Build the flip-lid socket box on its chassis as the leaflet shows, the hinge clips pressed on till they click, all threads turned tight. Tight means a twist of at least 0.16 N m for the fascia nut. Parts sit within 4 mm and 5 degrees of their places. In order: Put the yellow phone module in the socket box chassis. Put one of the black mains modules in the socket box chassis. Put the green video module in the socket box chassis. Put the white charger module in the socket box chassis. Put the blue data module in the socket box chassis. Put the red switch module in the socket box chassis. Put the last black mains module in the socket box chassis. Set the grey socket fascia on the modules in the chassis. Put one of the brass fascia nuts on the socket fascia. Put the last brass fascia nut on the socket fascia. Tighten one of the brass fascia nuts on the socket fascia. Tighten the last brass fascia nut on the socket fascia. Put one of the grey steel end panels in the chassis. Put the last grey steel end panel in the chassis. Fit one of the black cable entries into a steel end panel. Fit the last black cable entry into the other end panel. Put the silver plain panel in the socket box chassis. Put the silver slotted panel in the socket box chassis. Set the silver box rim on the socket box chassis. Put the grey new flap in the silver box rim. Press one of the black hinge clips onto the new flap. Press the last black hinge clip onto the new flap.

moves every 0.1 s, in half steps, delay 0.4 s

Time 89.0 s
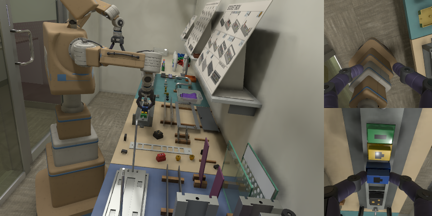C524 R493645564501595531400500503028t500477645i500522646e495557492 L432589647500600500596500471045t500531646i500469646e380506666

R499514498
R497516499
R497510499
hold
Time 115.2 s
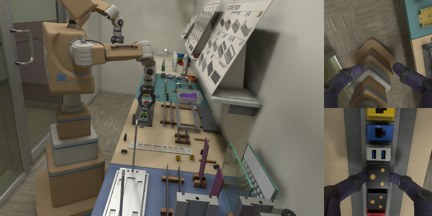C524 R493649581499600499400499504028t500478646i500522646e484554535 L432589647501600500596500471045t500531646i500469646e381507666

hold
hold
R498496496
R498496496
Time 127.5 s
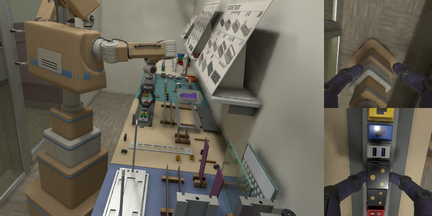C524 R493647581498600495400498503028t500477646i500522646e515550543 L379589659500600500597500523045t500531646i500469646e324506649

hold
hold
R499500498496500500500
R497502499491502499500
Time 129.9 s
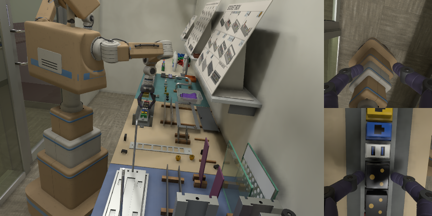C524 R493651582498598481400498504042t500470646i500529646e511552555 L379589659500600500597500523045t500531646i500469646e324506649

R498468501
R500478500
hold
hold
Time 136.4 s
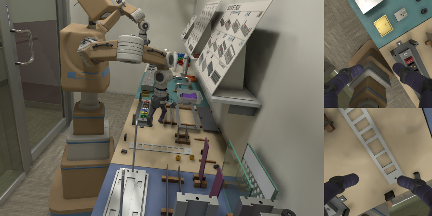C524 R509628481496600497442495418055t500464635i500536635e476539449 L476589644500600500585500448045t500531646i500469646e431506676

R515522494502482499500
R520530492504472498500
R520532492503464497500
R520534492503458497500
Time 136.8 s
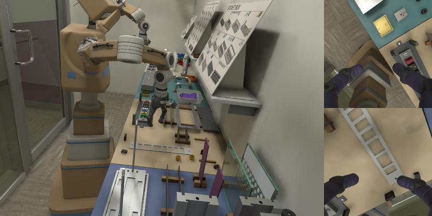C524 R509628481496600497443495418055t500464635i500536635e476539449 L476589644500600500585500448045t500531646i500469646e431506675

R521534494503458497500e513528506
R521536494503458497500e508534499
R517538493502460495500e506532500
R512536493500468496500e507530501
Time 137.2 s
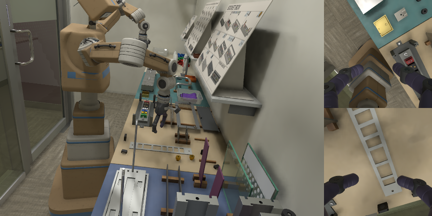C524 R514635479497600498462497407055t500464635i500536635e478541450 L476589644500600500585500448045t500531646i500469646e431506675

R507530497501478497500e509526505
R502518499e505520502
R500506500e503510501
hold
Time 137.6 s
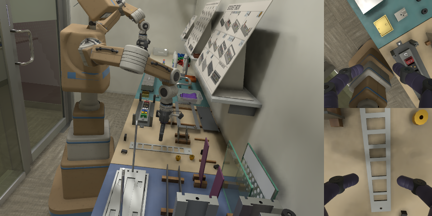C524 R518644477499600500491499400055t500464635i500536635e480547450 L476589644500600500585500448045t500531646i500469646e431506675

hold
hold
hold
R499496503
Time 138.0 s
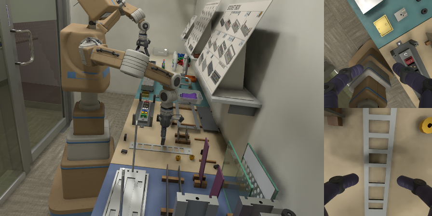C524 R519647477499600500498500400055t500464635i500536635e481551450 L476589644500600500585500448045t500531646i500469646e431506676

hold
R497496503
R497496503
hold
R498496501
R498506501 Le500508496
R498520501
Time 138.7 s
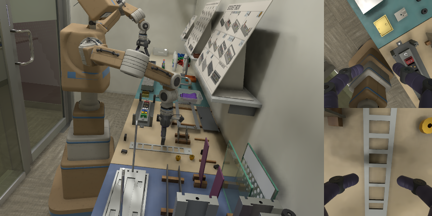C524 R519647477500600500497500400055t500464635i500536635e481551450 L476589644500600500585500448045t500531646i500469646e431506676

R498534501500498500500
R499542503
R498540501
R498530501
R498518501t500505495i500495495
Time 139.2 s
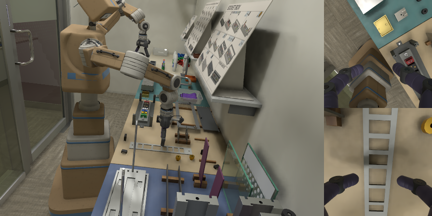C524 R519650477500600500497500400055t500464635i500536635e481553451 L476589644500600500585500448045t500531646i500469646e431507675

R496508502
R496504502t500504496i500495496
R498504501t500500501i500500501
Rt500501503i500495500
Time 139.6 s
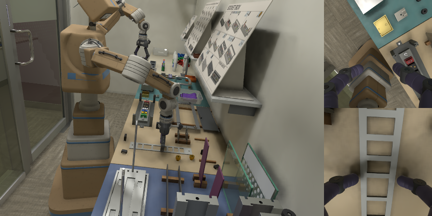C524 R520658477499600500498500400055t500464635i500536635e483557452 L476589644500600500585500448045t500531646i500469646e431507675

R498502501
R498504501
hold
R498504501
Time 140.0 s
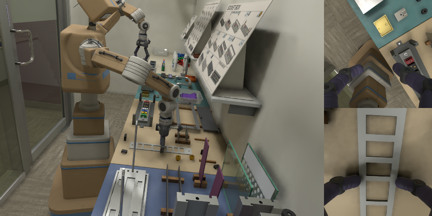C524 R519660477500600500498500400048t500467631i500532631e483558453 L476589644500600500585500448045t500531646i500469646e431507675

R498500501
R498498501
R498496501
R498492501
R496490502
Rt500503498i500495498
R498494501t500504497
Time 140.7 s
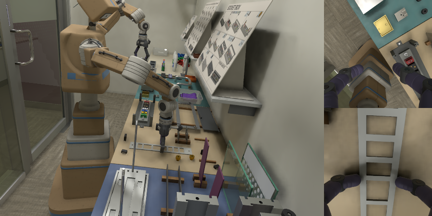C524 R519659477500600500498500400048t500467633i500532632e483558453 L476589644500600500585500448045t500531646i500469646e431507675

Ri500495498
Rt500505497i500494497
Rt500505498i500493497
R496490502t500506498i500492497
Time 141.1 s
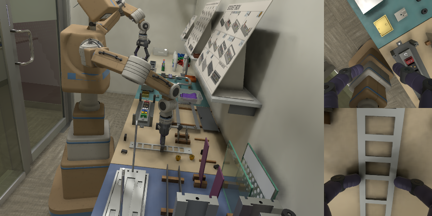C524 R519658477500600500498500400047t500467634i500530632e483557452 L476589644500600500585500448045t500531646i500469646e431507675

R496482502t500507498i500490497
R498472501499502498500
R497462503500506500500t500508497i500489496
R494450511500516500500
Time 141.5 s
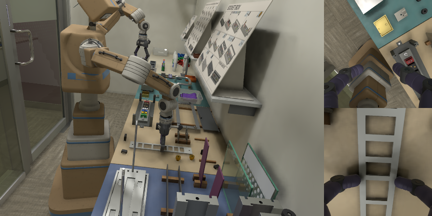C524 R520658477500600500498500400047t500467632i500531631e483557452 L476589644500600500585500448045t500531646i500469646e431507675

R490436523500530500500t500509496i500487495
R487428542500544500500
R484428561500556500500t500510496i500485495
R480440573500560500500e523464536
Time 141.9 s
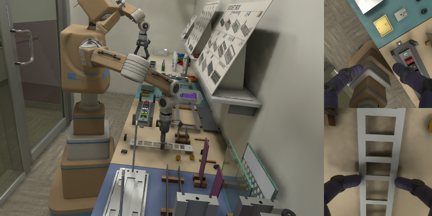C524 R519653477500600500496500400047t500467633i500531631e481555451 L476589644500600500585500448045t500531646i500469646e431507675

R477450581501562502500t500512496i500483494e526456543
R477458581501562502500e528460549
R477466581501564502500t500513495i500482493e529464555
R475472581501564502500t500513494i500481492
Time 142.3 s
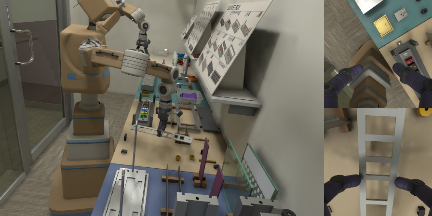C524 R517640485501600500467500406047t500467632i500531631e481550451 L476589644500600500585500448045t500531646i500469646e431507675

R475476581500562500500e528478560
R474478586500562500500t500514494i500479492e527474567
R474482590502564499500e526478576
R471486594503562501500t500516493i500477490e525490578
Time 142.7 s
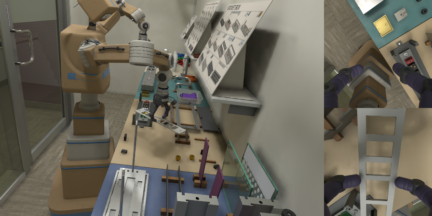C524 R513631502500600500429500430047t500467632i500531631e486541461 L476589644500600500585500448045t500531646i500469646e431507675

R470490601503560501500e526496585
R469496605503548501500
R469500605502526499500t500517492i500475489
R470506603500510500500
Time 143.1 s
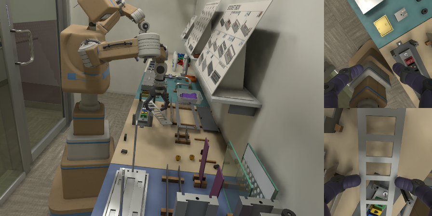C524 R508627520501600499405500468047t500468632i500531632e492536474 L476589644500600500585500448045t500531646i500469646e431507675

R469510603
R470520601
R472530596502500499500
R474538586
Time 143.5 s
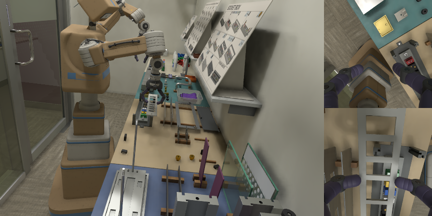C524 R502627541500600499400500501047t500468632i500532632e497536493 L476589644500600500585500448045t500531646i500469646e431507675

R479540565
R486542545
R490540530
R494536517e496520521
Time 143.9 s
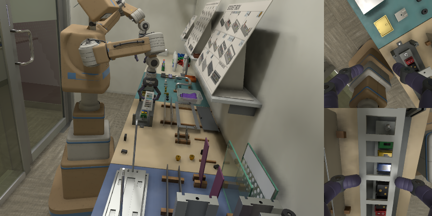C524 R497632563500600499400500502047t500468632i500532632e497540515 L476589644500600500585500448045t500531646i500469646e431507675

R497534508502500499500
R498528505
hold
hold
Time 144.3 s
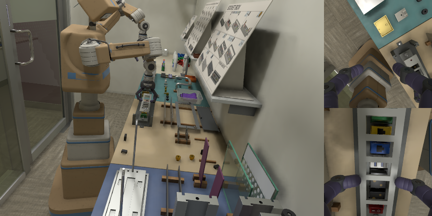C524 R493641575500600499400500502047t500468632i500532632e494548527 L476589644500600500585500448045t500531646i500469646e431507675

hold
hold
hold
R500498494
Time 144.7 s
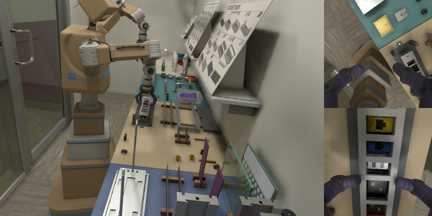C524 R493647576500600499400500502047t500468632i500532632e494551530 L476589644500600500585500448045t500531646i500469646e431507675

hold
hold
hold
R497504497
R497508497501502497500
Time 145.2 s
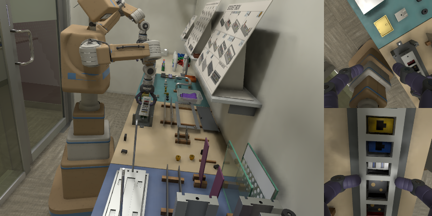C524 R493647576500600500400500502047t500468632i500532632e494551529 L476589644500600500585499448045t500531646i500469646e431507675

R498510496
R498508496
R499506498
R499504498
R499502498
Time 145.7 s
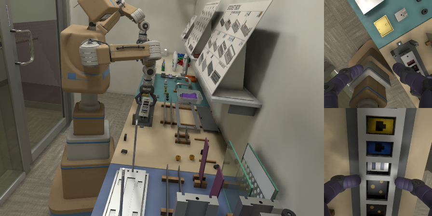C524 R493648576500600500400500503047t500468632i500532632e494552529 L476589644500600500585499448045t500531646i500469646e431507675

R497500499
hold
R497500497
R497502497
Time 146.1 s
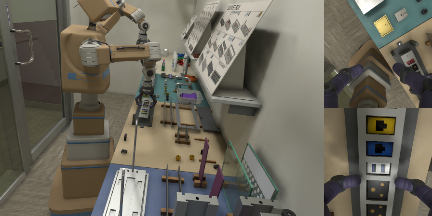C524 R493650576501600500400501503047t500468632i500532631e494553529 L476589644500600500585499448045t500531646i500469646e431507675

R498502496
hold
Rt500518491i500476491
R499502498
hold
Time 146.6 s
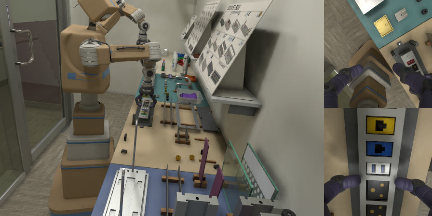C524 R493650576501600500400501503047t500467632i500531631e494553529 L476589644500600500585499448045t500531646i500469646e431507675

hold
R497496499
R497488499497500499500
R497482499i500474489
R497480499497500499500i500472487
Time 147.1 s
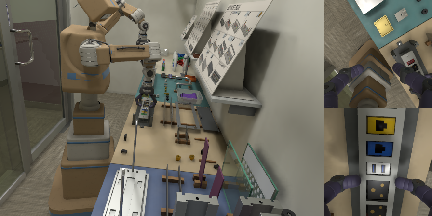C524 R493650576501600500400501503047t500468632i500532631e494553529 L476589644500600500585499448045t500531646i500469646e431507675

hold
hold
Rt500518491
hold
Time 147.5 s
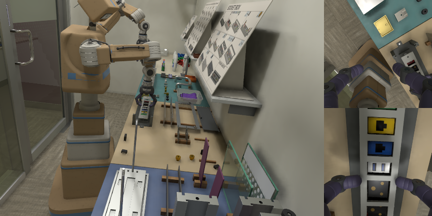C524 R493648576501600499400501503047t500469631i500533633e494552530 L476589644500600500585500448045t500531646i500469646e431507675

hold
R501500497494500502500
R501504497490500506500
R499508498491500506500
R497508499
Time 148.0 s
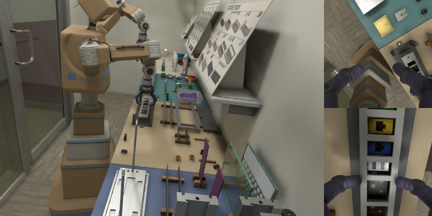C524 R493647576501600498400501503047t500469632i500532632e494551530 L476589644500600500585499448045t500531646i500469646e431507675

R498506496
R498504496
R499502498
R498500501
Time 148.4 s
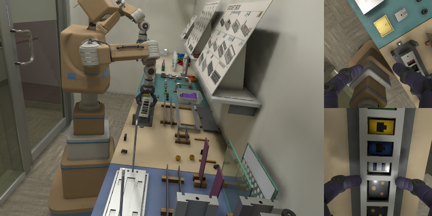C524 R494648576498600493400498503047t500469631i500532632e492552534 L476589644500600500585499448045t500531646i500469646e431507675

R497500499
R496498495
R498498494
hold
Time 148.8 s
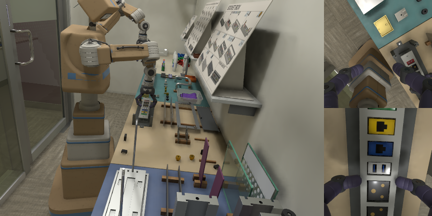C524 R494650576498600493400498503047t500469631i500532632e492553534 L476589644500600500585500448045t500531646i500469646e431507675

hold
R499498498
hold
hold
